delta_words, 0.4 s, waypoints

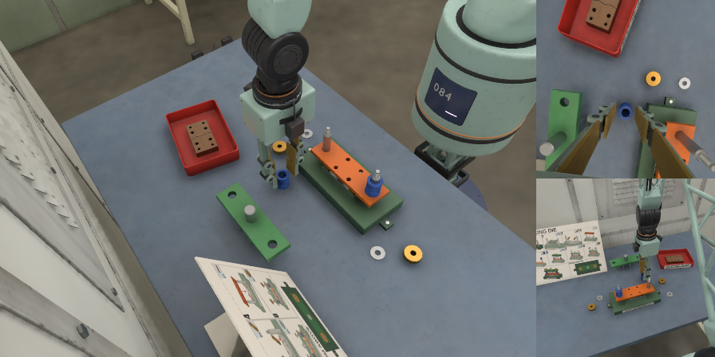R -12 738 553, 0 100 0, 81 0 58, 48. Base. Camera 790, -5 81 59, 100 6 0

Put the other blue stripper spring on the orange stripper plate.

R down 16 near 1 tipaway 0 B500500500
